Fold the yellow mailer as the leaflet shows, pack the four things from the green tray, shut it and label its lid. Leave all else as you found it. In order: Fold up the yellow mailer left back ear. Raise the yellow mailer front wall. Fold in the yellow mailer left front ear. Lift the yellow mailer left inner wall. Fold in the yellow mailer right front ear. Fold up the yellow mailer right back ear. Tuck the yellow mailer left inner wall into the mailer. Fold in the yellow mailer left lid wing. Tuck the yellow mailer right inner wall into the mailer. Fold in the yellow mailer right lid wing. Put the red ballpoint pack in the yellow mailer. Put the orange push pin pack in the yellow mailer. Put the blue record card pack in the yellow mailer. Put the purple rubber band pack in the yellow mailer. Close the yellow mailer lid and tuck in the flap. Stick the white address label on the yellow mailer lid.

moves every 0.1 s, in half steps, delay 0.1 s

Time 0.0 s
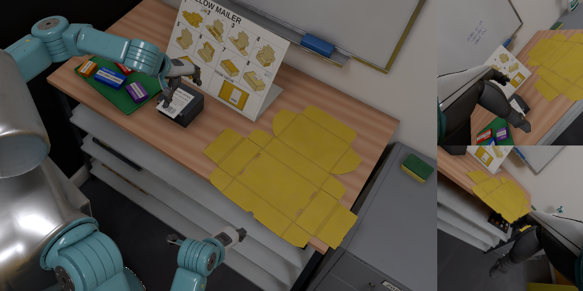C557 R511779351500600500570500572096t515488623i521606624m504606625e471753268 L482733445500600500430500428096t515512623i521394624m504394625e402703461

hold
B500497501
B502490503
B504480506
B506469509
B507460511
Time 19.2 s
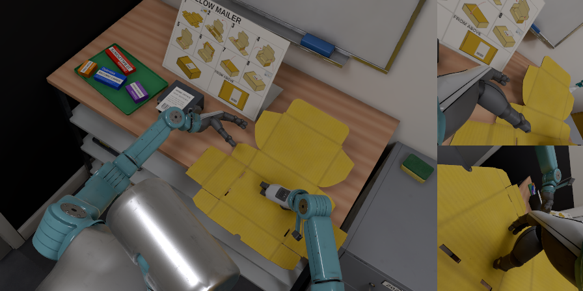C557 R556805401519593532418498557076t515501624i521593625m504592625e571765304 L525788452585528455465467412096t515512623i521394624m504394625e435765392

Rt509511501 L502504504
hold
hold
Ri502495500 L497506498499502502500
L477526481497512508500
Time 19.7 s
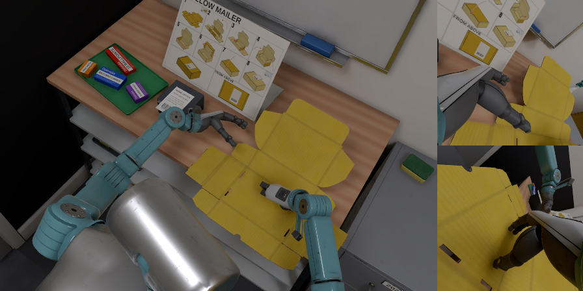C557 R556805401519593532418497557075t515502625i521592626m504592625e571765304 L525789452585528455465467412096t515512623i521394624m504394625e435765392

L461546461495520516500
L479540454495518516500
L509522456496512510500
L526502455500506507500e490508494
Ri502495501 L528486456503502507500e482506496
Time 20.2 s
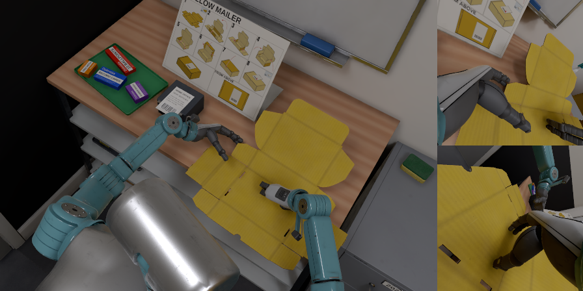C557 R556805401519593532418498557075t515501625i521592625m504592625e571765304 L521796441575535444458460419096t515512623i521394624m504394625e431767390

L513466456508502510500e466504498
Rt508511501 L503456450510502514500
L511458445513500517500i500503501
L525464445513500517500
Rt508512500 L541476445513502517500i501503501
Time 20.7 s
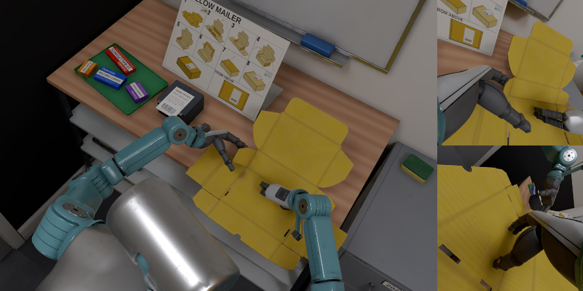C557 R556805401519593532418498557075t515501625i521592625m504592625e572765304 L525788428570549448463463415096t515512623i520393624m504394625e423768390

Rt503506500i501497500m500499500 L553490453509502515500i501503501
Rt501507500i500495500m500497500 L563508471506502509500
Rt501510500i500493500 L565522491502500504500
Rt501508501i501495501 L556536504501500503500
Rt502507501i502496501 L546540510i500499500
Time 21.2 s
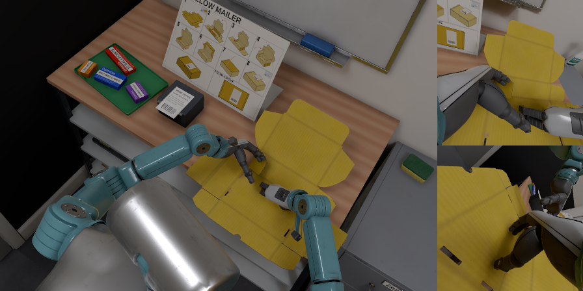C557 R555805401519593532418497557074t513501624i519592625m504590625e571765304 L539788419565559451466465413096t515512623i521396624m504394625e433767390

Rt502505501i502497501m500501500 L526528507
Rt503504500i502498500
Rt503503500
Ri502499500m500501500 L496498502
L477482500
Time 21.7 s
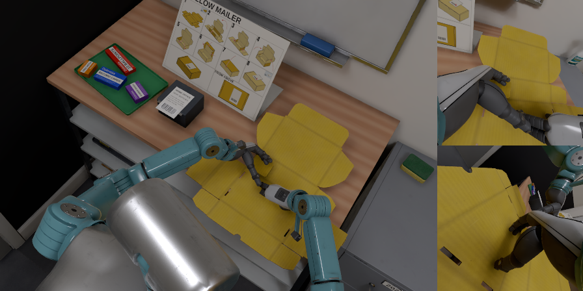C557 R555805401519593532418497557074t513501624i519591625m504590625e571765304 L544793420564559451465466413096t515512623i521394624m504394625e440767389

Rt503502501 L455466500m499499501
L445468513498500496500
L444480526496500495500
Rm500501500 L443492538494502494500
Ri502500500 L446498542494502494500m500500499
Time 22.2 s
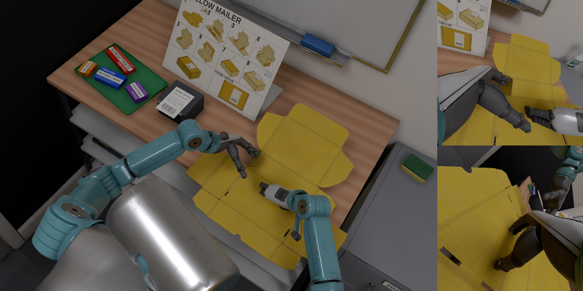C557 R555805401519593532418497557075t513501624i519591625m504591625e571765304 L531786423566557451465465413096t515512623i521394624m504393626e429767391

L466500528496500495500
hold
L501502503
hold
Ri502500501
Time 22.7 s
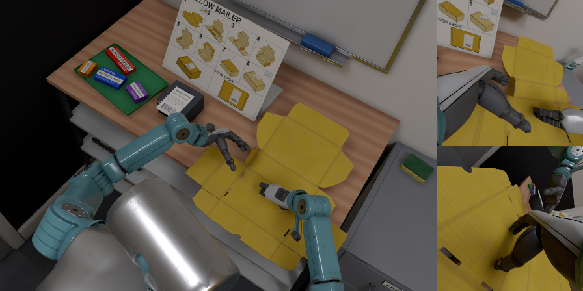C557 R555805401519593532418497557075t513501624i519591625m504591625e571765304 L525785428567554449464464414096t515512623i521394624m504393625e424766391

Lm501501500
L497498505508506503500t500494501i500506501m501507500
L486490510520514506500t500489501i500511501m500512500
L479484515529520506500t500488501i500512500m500513500
L479482515532522506500t500487500i500511500m500513500
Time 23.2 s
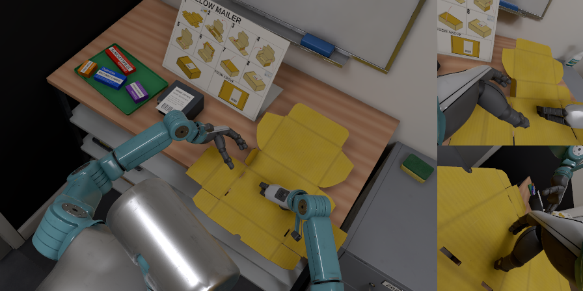C557 R555805401519593532418497557075t513501624i519591625m504591625e571765304 L522784430561562451457475413081t515502624i521406625m504405625e422764393

L481482512530520505500t500488500i500512500m500512500
L481486507529520506500t500488500i500513500m500512500
L486494496531522507500t500498500i500501500m500501500
L492504483531522507500t500487499i500506500m500503500
L496508472531520507500t500499500i500503500m500503500
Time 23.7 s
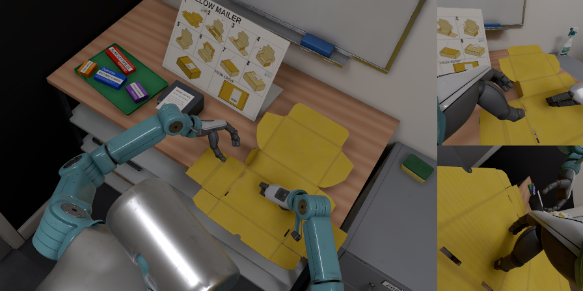C557 R555805401519593532418497557075t513501624i519591625m504591625e571765304 L517781430549577460442494418057t515490624i521417625m504417625e418761395

Ri502500500 L499510468529520506500t500496500i500505500m500505500
L499510468530522505500t500499500m500505500
L499512468532522506500t501485498i500509499m500504499
L497512470531522507500t500499500i500501500m500502500
L499512468529522506500
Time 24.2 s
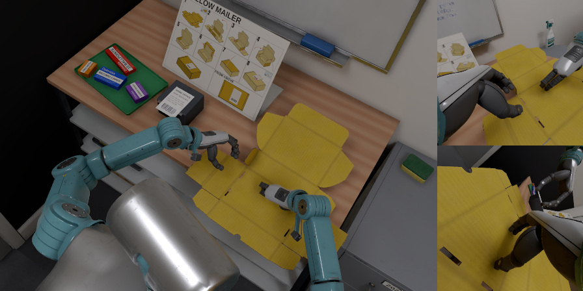C557 R555805401519593532418497557075t513501624i519591625m504591625e571765304 L515784422538589476427513432037t516478624i521427625m504423625e413761394

L499510468529520506500e484494499
L499510468529520506500
L499510468529522506500
L497512467531522507500
L496512469532520506500
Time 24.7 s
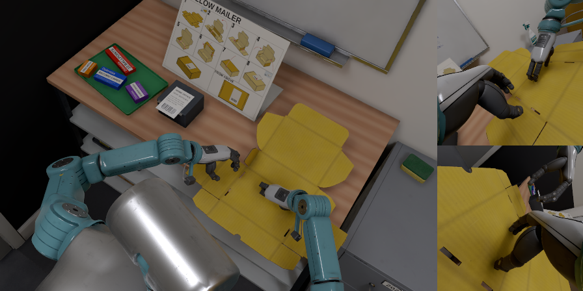C557 R555805401519593532418497557075t513501624i519591625m504591625e571765304 L514786414530595496415524454044t515483624i521424625m504423625e409761393

L497512467530520505500
L499512468529522506500
L499514468531522507500
L496514469531520507500
L496512469529520506500
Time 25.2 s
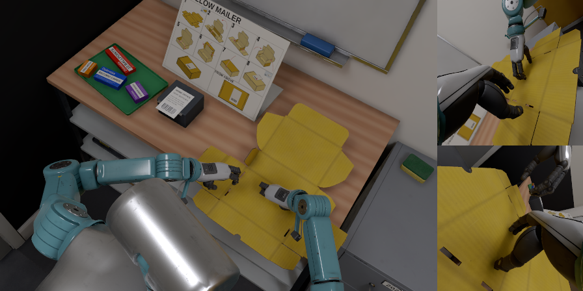C557 R555805401519593532418497557075t513501624i519591625m504591625e571765304 L513789406525595519407529480044t515483624i521424625m504423625e407762391

L496512469529522506500
L497514467531522507500
L497514467532520506500
L497514467530520505500
L496514469529522506500
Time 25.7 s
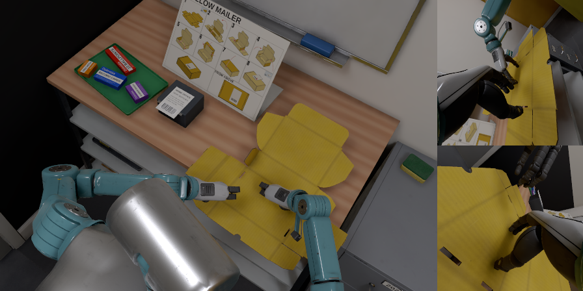C557 R555805401519593532418497557075t513501624i519591625m504591625e571765304 L512792397526587541404526507044t515483624i521424625m504423625e405763389

L496514469531522507500
L496514469531520507500
L494514468529520506500
L494514468529522506500
L495514471531522507500
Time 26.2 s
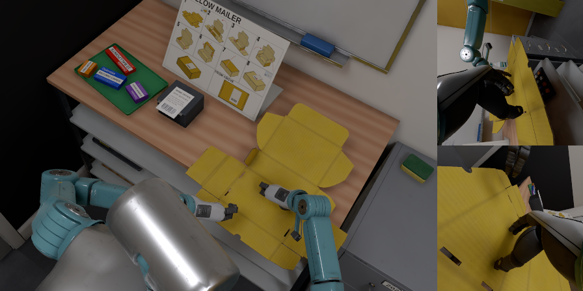C557 R555805401519593532418497557075t513501624i519591625m504591625e571765304 L510795389531575559406514531044t515483624i521424625m504423625e403765387

L495514471532520506500
L495516471532520506500
L501522465526518507500
L508528460522516507500
L519544451514510504500
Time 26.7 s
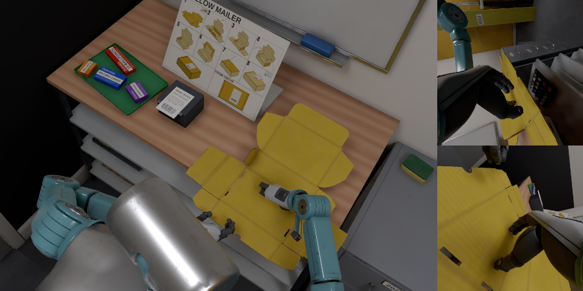C557 R555805401519593532418497557075t513501624i519591625m504591625e571765304 L510800379540557572414496551044t515483624i521424625m504423625e403769383

L534560439506504501500
L533566450
L523568479
L520554510
L526530530e522498514
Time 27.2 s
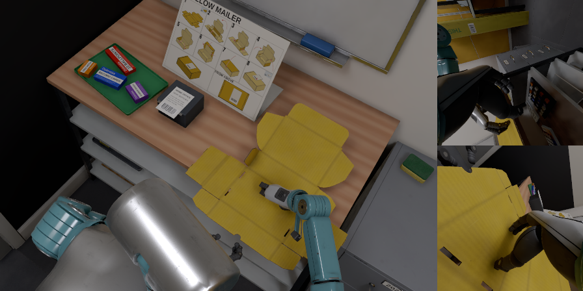C557 R555805401519593532418497557075t513501624i519591625m504591625e571765304 L516815370541555573415494552044t515483624i521424625m504423625e409778373

L525500532497502501500
L515476521496502502500
L509458513492500505500
L508446510491500506500
L513442517490500508500
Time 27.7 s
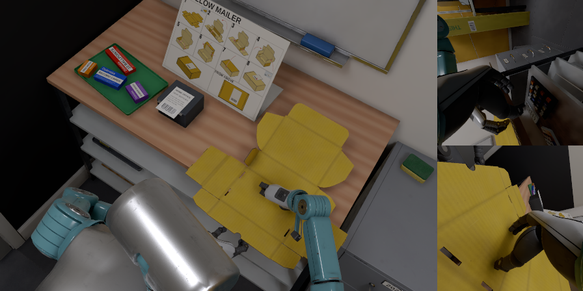C557 R555805401519593532418497557075t512501624i519591625m504591625e571765304 L521809375540560570416493553044t515483624i521424625m505424625e415774380

R498524492 L517444525489498507500
R496526491 L525448532486498508500m498499500
R495524490 L529454540485498509500
R495524490 L532466546487498509500
R495524490 L538478552489498507500m498499501
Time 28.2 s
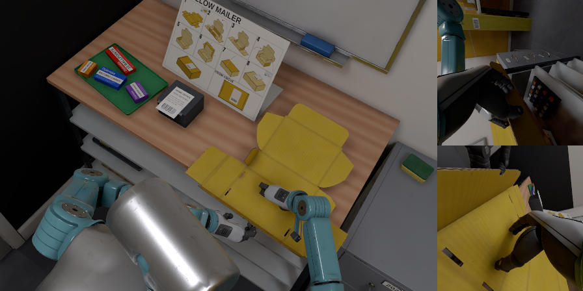C557 R555805401519593532418497557075t511501624i518591625m504591625e571765303 L525798381535570563416492554044t515483624i521424625m505424625e422768389

L540494553490498505500m497499501
R497522493 L539508555492498505500
L529514544495498504500m498498501
R499522494 L518512528
L499502502501498498500
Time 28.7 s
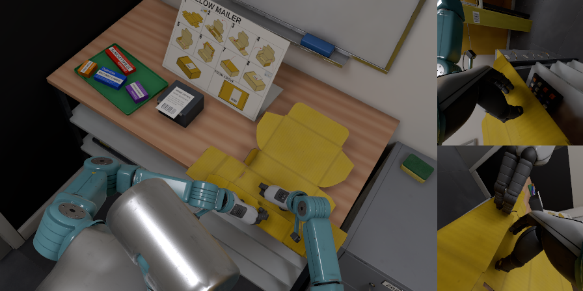C557 R555805400519593532418497557075t510501624i518592625m504592625e571765303 L533799392531576558417492555044t515483624i521424625m503424625e430762395

R495522492 L479490477505498496500m500497501
R499522494 L461492452509498494500m500497501
R501522498 L449508438513498491500
R503522499 L461514450511500493500m501498501
L483508478m501500500
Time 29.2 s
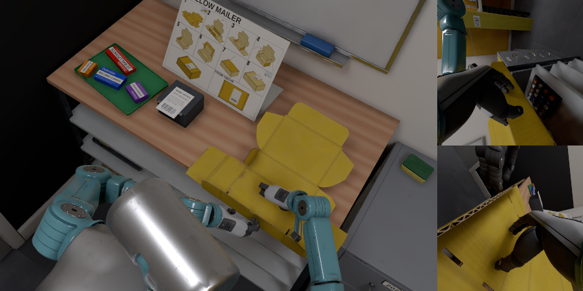C557 R555805401519593532418497557075t511501624i519591625m504592625e571765304 L525798381534570563416493554046t515483624i521424625m503422626e424766391

L498502496500500500500m501501499
Lm501502499
hold
hold
hold
L503502502e496520476
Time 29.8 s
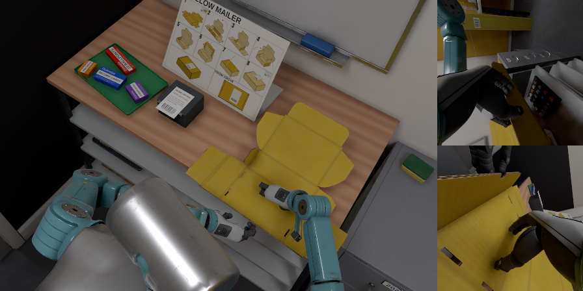C557 R555805401518593532418497557075t512501624i520592625m504592625e571765304 L524798380535569564416493554045t515483624i521424625m504423625e422768389

Le492542453
Le492548441
Le495546436
Le498544431
Le503542427
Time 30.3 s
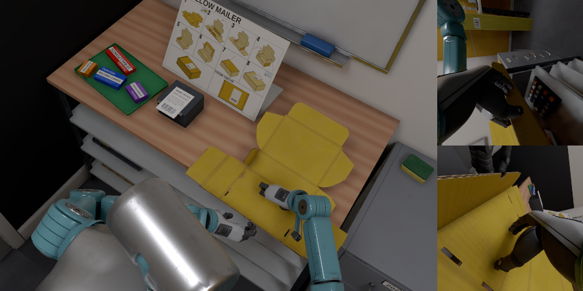C557 R555805401518593532418497557075t512501624i520592625m504592625e571765304 L524798380535569563416493554045t515483624i521424625m504423625e420780374

Le507538424
L501502503e507526443
hold
hold
L467502534496502500500
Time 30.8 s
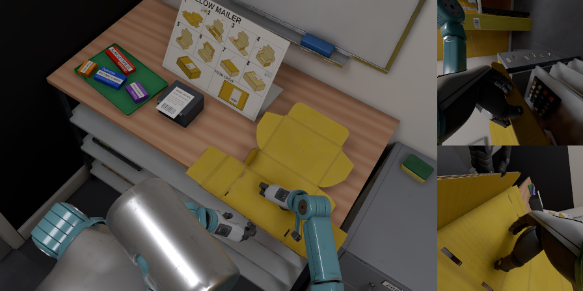C557 R555805401518593532418497557075t512501624i520592625m504592625e571765304 L524798380535569563416493554045t515483624i521424625m504423625e422785362

L433502566488506500500
L417502580485510498500
L420500580485510498500
L420500580485508498500e410426550
L419502581485508498500m499500500e417422542
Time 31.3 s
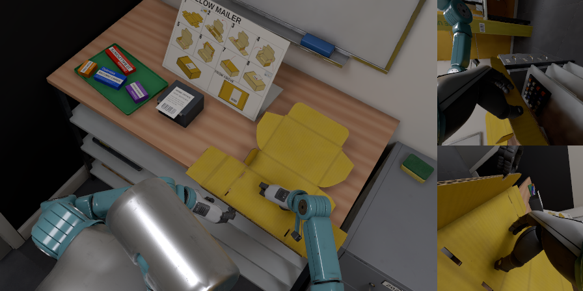C557 R555805401518593532418497557075t512501624i520592625m504592625e571765304 L508799394540574554420499560045t515483624i521423625m505423625e402774375

L419502581485508498500e428420535
L420502582485508498500e442428525
L424504573489506498500
L436514554494504499500m500501500
L465532511507496500500
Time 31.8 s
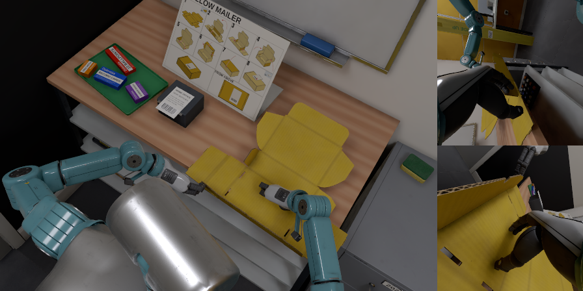C557 R555805401518593532418497557075t512501624i520592625m504592625e571765304 L487799414545579542424509565045t515483624i521423625m504423625e384755383

L496546469516490501500
L529534454513494501500
L551512468
L553494502491504499500
L548484532479510499500
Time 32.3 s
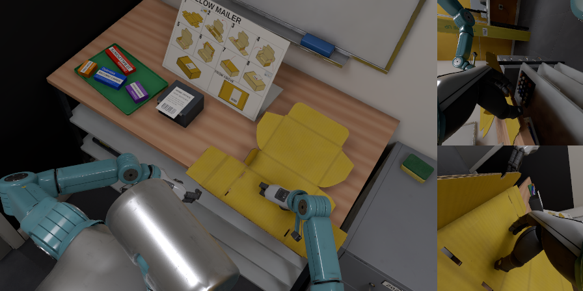C557 R555805401518593532418497557075t512501624i520592625m504592625e571765304 L487806410543576549422504563045t515483624i521423625m504424625e384758379

L549482547469514500500
L556484542465514499500m500499500
L565484529466510502500
L569486510470506507500
L566486489473502516500
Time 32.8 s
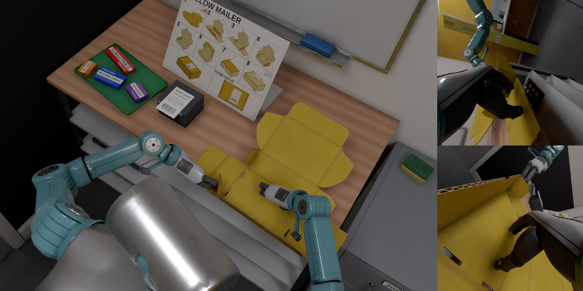C557 R555805401518593532418497557075t512501624i520592625m504592625e571765304 L502802417547585523429521567044t515483624i521423625m504424625e403763389

L560486469478498524500
L548492450487496525500
L534502439494496520500m500499500
L516510444499496513500
L508514458i500499500
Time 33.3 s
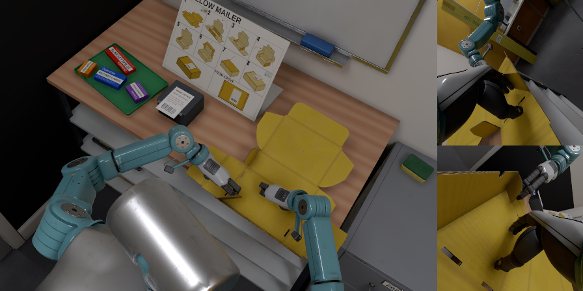C557 R555805401518593532418497557075t512501624i520592625m504592625e571765304 L515800407531595508425519563045t515483624i521424625m504423625e419762394

L502512478
Li500498500
L499500513
L496496528
L490492550498502499500
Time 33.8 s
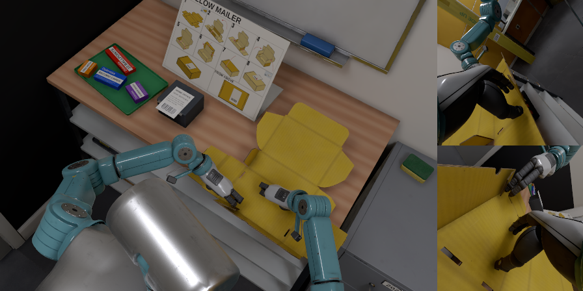C557 R555805401518593532418497557075t512501624i520592625m504592625e571765304 L516801402529595509424517562045t515483624i521423625m504423625e419763393

L481490564
L466492561
L454496551i500501500
L467502531
hold
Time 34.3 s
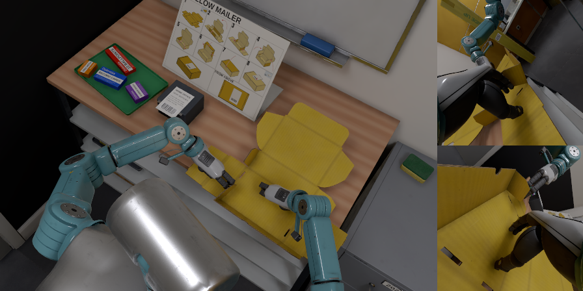C557 R555805401518593532418497557075t512501624i520592625m504592625e571765304 L508799416529595508424518563046t515483624i521422625m504423625e417760396

L501502503
hold
L497504501501498498500t500497500i500503500m500503500
L481510500512494489500t500496500m500501500
L461516502522492480500t501487498i500508499m500504499
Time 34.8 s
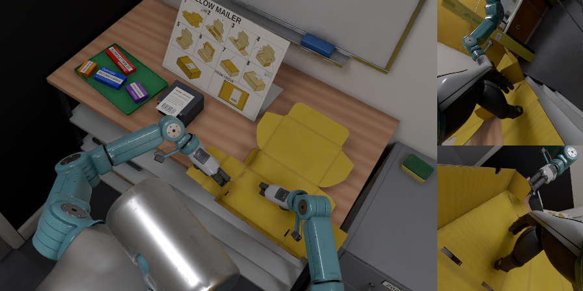C557 R555805401518593532418497557075t512501624i520592625m504592625e571765304 L506799417531595510424518562042t515482624i521425625m504424625e415759396

L451520500525490475500t500497500i500502500m500501500
L451520500528490475500t499503500i500498500
L452520501529490473500t499506501
L452522501528490475500i500498500
L453524499526490474500
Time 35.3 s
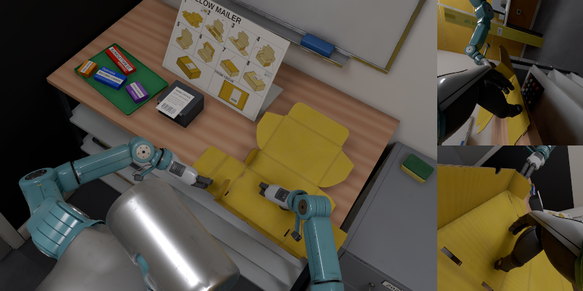C557 R555805401518593532418497557075t512501624i520592625m504592625e571765304 L494803418549580535423521560039t515480624i521426625m504425625e394762384

L453524499526490474500
L452528501526490476500
L456528503526490476500
L471540505519492484500
L489552507510496492500
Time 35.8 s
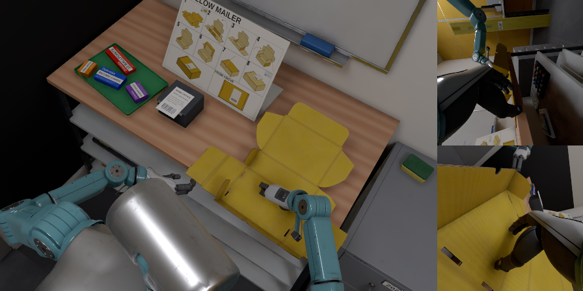C557 R555805401518593532418497557075t512501624i520592625m504592625e571765304 L482809418560556557423524558040t515480624i521426625m504425625e382768365

L507550516e533530488
L517538522e534520510
L522520528e529512521
L521502530e524502526
L514476523497502501500
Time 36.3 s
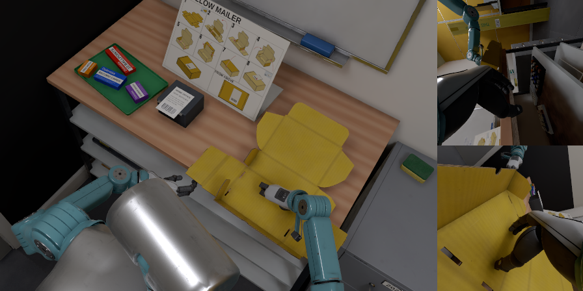C557 R555805401518593532418497557075t512501624i520592625m504592625e571765304 L485817424561553559423525558040t515480624i521426625m504425625e392775362

L505454515493506503500
L507440511485514505500
L514432511475522506500
L522428507471524508500
L531428500471524508500
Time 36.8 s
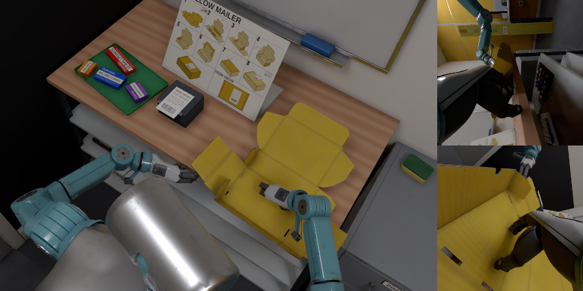C557 R555805401519593532418497557075t512501624i520592625m504592625e571765304 L488802426566563541430531565040t515481624i521426625m504426625e390766376

L541438490474522507500e529470559
L549448481477518507500
L555454476477518507500
L560460472477520507500
L562470468477520507500
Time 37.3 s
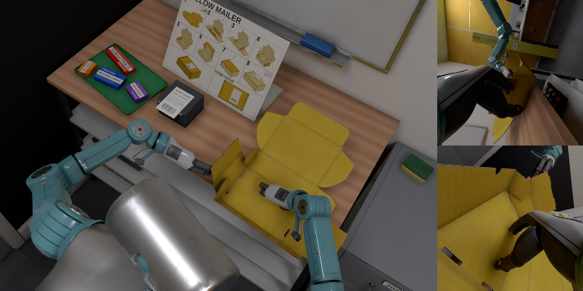C557 R555805401519593532418497557075t512501624i520592625m504592625e571765304 L499789421566573516439540569040t515481624i521426625m504426625e398762387

L559480466478520505500
L537492478m500500501
L507504497501498498500
L467518522512488496500m500499501
L437528541519482496500e436496479
